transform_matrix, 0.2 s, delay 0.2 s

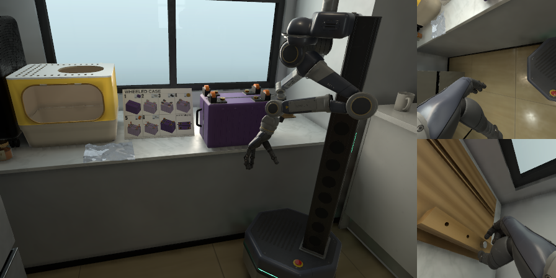R 347 -700 732, -35 -24 -91, 55 -83 0, 17, tips 15 25 124, 15 70 125, 6 43 74, -10 40 66, -22 39 59. L 127 305 814, -44 26 -86, -90 -4 44, 96, tips 15 12 123, 21 -106 124, 4 -106 125, -13 -107 122, -28 -104 102. Base. Camera -195 1326 1392, 45 -79 -41, -86 -51 3
right matrix: 0.754 0.554 -0.352 0.347 0.502 -0.832 -0.236 -0.700 -0.424 0.001 -0.906 0.732; gripper: 0.017; thumb: 0.015 0.025 0.124; index: 0.015 0.070 0.125; middle: 0.006 0.043 0.074; ring: -0.010 0.040 0.066; little: -0.022 0.039 0.059
left matrix: -0.081 -0.895 -0.438 0.127 -0.965 -0.040 0.260 0.305 -0.250 0.443 -0.861 0.814; gripper: 0.096; thumb: 0.015 0.012 0.123; index: 0.021 -0.106 0.124; middle: 0.004 -0.106 0.125; ring: -0.013 -0.107 0.122; little: -0.028 -0.104 0.102
base: 0.000 0.000 0.000

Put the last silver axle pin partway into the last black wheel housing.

right matrix: 0.754 0.554 -0.352 0.346 0.501 -0.832 -0.236 -0.700 -0.424 0.001 -0.906 0.731; gripper: 0.007; thumb: 0.016 0.033 0.123; index: 0.016 0.061 0.124; middle: 0.006 0.043 0.073; ring: -0.010 0.040 0.064; little: -0.021 0.039 0.058
left matrix: -0.081 -0.896 -0.437 0.127 -0.965 -0.039 0.258 0.305 -0.249 0.443 -0.861 0.814
